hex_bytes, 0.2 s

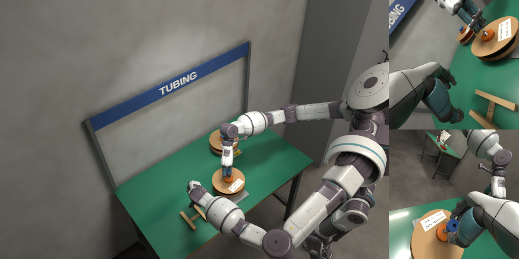R 92 1563 1214, 0 100 0, -27 0 -96, 35, tips 21 29 153, 34 83 154, 9 84 154. L -129 1571 1045, -36 93 6, 1 7 -100, 72, tips 22 -12 153, 34 -104 154, 9 -104 154. Base. Camera 1746, -5 70 71, 100 7 0

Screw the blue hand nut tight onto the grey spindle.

8028098037FE808800D587F97DA80D80181380780681380C80080080080080080064F800800800800800800800800800800800800
